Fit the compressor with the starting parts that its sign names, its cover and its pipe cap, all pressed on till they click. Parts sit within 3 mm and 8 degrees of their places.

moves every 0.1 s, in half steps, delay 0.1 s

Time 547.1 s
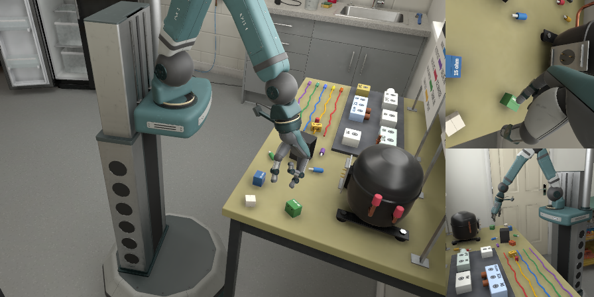C534 R545636419466583455584548525027t515518624i515576626m506544574e494515472

R484504500526474539500
R484506498528472537500
R484506498530472536500
R484506498532474534500
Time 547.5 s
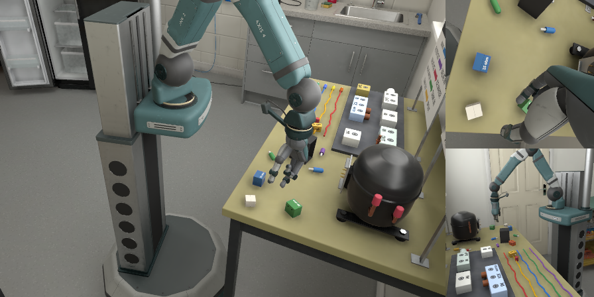C534 R542637419452580463561560552027t515518624i515576626m506544574e502521464

R486506498535474532500
R486506498537474530500
R486506500537474528500
R486508500539476526500
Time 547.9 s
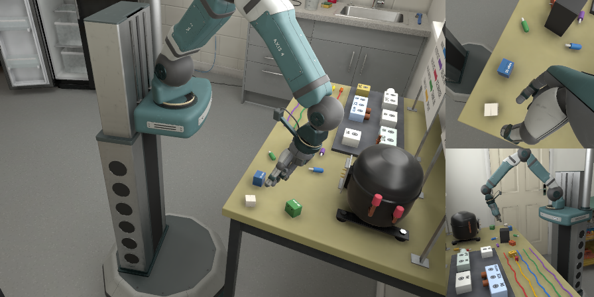C534 R538638419441576473534554577027t515518624i515576626m506544574e511531455

R486508500542478525500
R486508500544478523500
R486510500544480521500
R486512498546482519500
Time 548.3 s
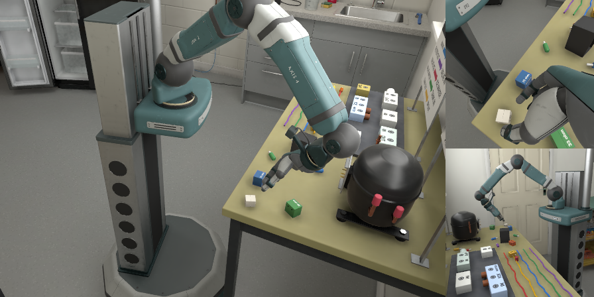C534 R534640420432572485512531594027t515518624i515576626m506544574e518543447

R488514499546484517500
R492520499535490514500
R494526501521494508500
R496518502512498503500
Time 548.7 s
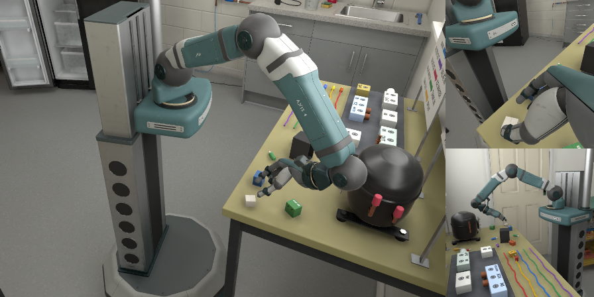C534 R531643419425566498500503600027t515518624i515576626m506544574e523556441

hold
hold
hold
hold
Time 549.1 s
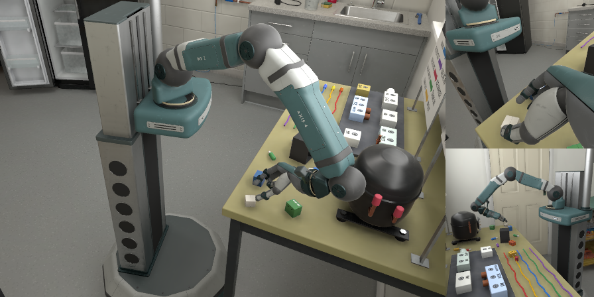C534 R531645420424566500499500600027t515518624i515576626m506544574e523558440

hold
R500500502500500500500
hold
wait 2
R494514501498500496500t500504499i500495499
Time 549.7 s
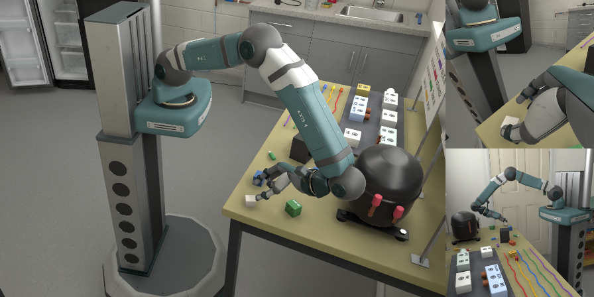C534 R531645420424565500499500600027t515518624i515576626m506544574e523557440

R490530503499498492500t500505499i500494499m500500498
R486538502501498492500t500503500i500496500m499500500
R488538501501500494500t500503500i500497500m500500498
R490530499t500499500i500502500m500500501
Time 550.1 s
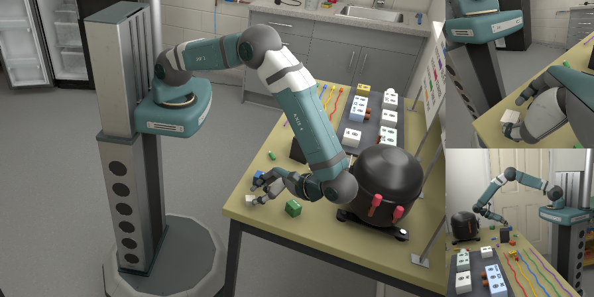C534 R529652420428569499499500600020t515522624i515571625m506543573e523559439

R494518499t500499500
R498508500i500502500
Rm500500501
hold
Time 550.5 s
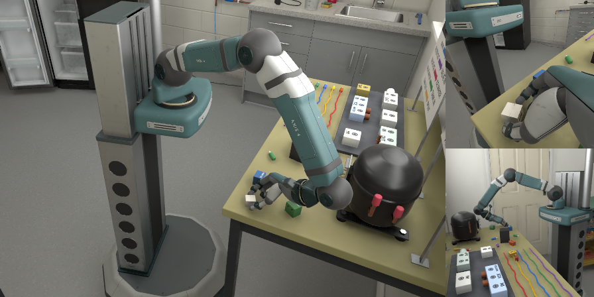C534 R528655420428570499499500600022t515521624i515573625m506543574e523560438

hold
Rt500504500i500495500
hold
Rt500504500i500495500
Rt500503500i500495500
Rt500503500i500495500
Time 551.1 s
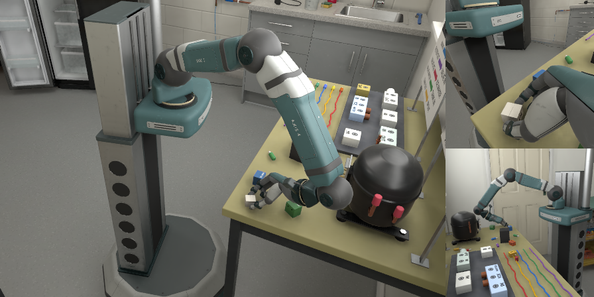C534 R528655420428570499499500600016t515525624i515568625m506543574e523560438

Rt500503500i500495500
Rt500503500i500495500
Ri500495499
Rt501514496i502485495m500500497
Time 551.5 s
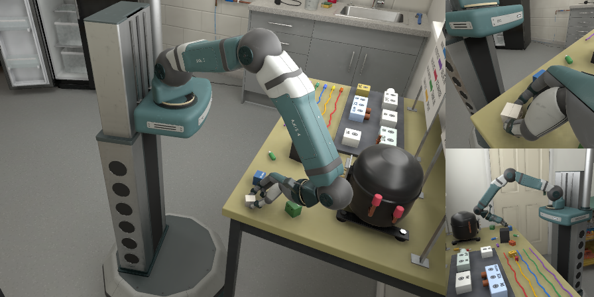C534 R528655420428570499499500600012t515527624i515564626m506543574e523560438

Rt502524492i504476490
R500494500t503528490i505475489m500500497
R500482500t503528490i505474489m500500497
R498466502m500500497
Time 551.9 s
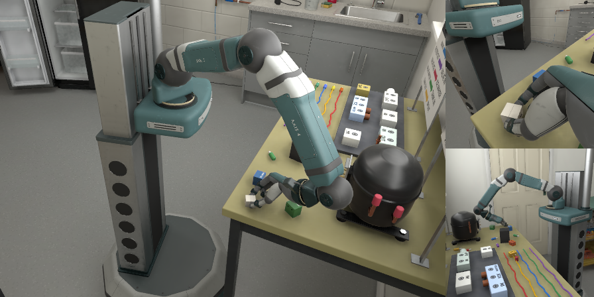C534 R528654420428570499499500600009t515528624i515562625m506544571e523559439

R498456502m500500497
R500462500m500500497
hold
R500496500m500500497
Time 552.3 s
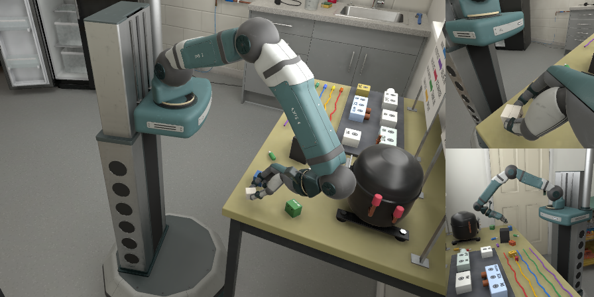C534 R528646420428570499499500600010t515528624i515561625m507544568e521554440

hold
Rm500500497
B500500499
B500500495
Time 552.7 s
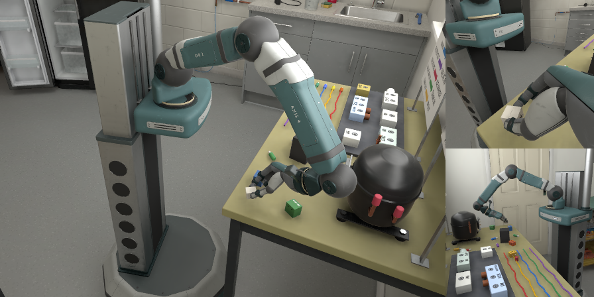C534 R528646420428570499499500600010t515528624i515562625m507544564e521554440

Rm500501499 B500500488
B500500481
B500500475
B500500470
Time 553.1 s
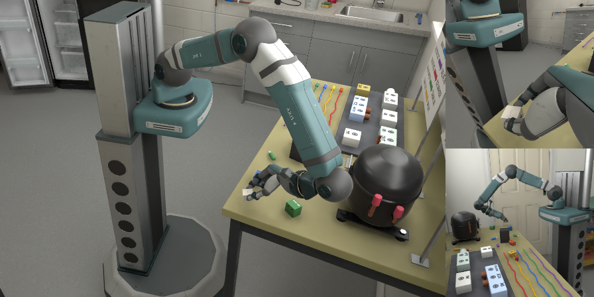C534 R524646417428570503504500600010t515528624i515562625m507545563e518554437

R498500498 B500500465
B500500459
B500500453
B500500448
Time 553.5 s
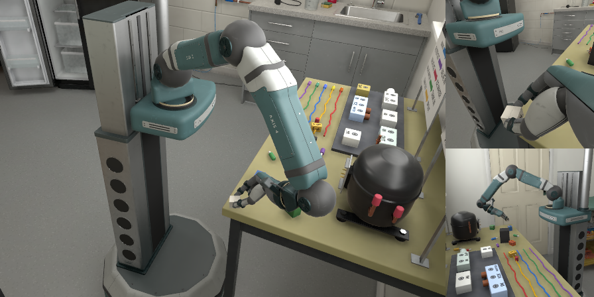C534 R514646409429570512516500599010t515528624i515562625m507545563e510554430

B500500444
R500500500500500500500 B500500439
B500500434
B500500431
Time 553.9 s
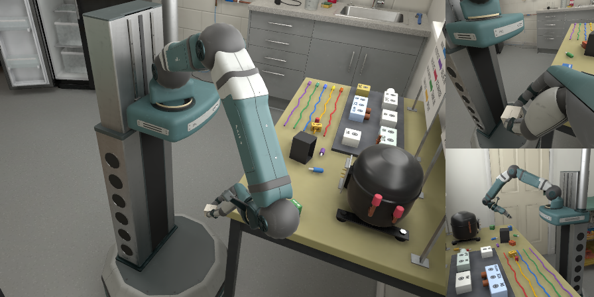C534 R497646399432570524534500594010t515528624i515562625m507545563e497554420

R498498500 B500500428
B500500424
B500500421
B500500419
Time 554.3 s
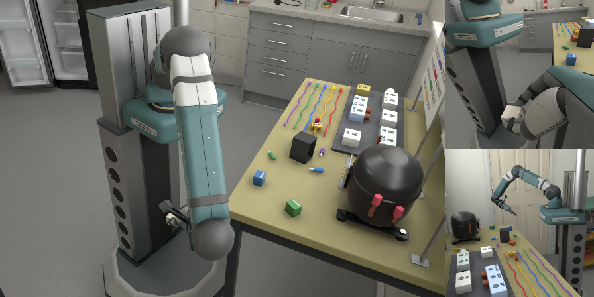C534 R473646392440570539554500584010t515528624i515562625m507545563e479554413

B500500417
R500500500 B500500415
B500500414
B500500413
